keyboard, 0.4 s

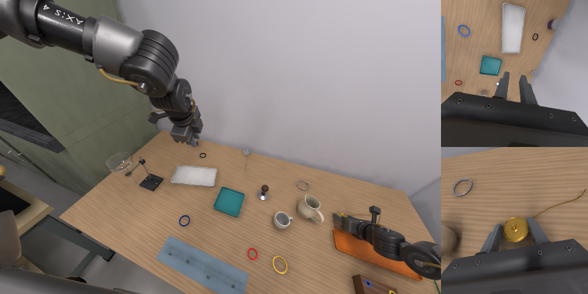R 571 697 299, 12 70 70, 99 0 -17, 54. L -91 325 406, 10 93 36, 23 -38 90, 22. Head 9 41. Camera 712, 0 66 75, 100 0 0

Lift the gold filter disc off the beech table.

R> a3 r26 w1 q2 x4
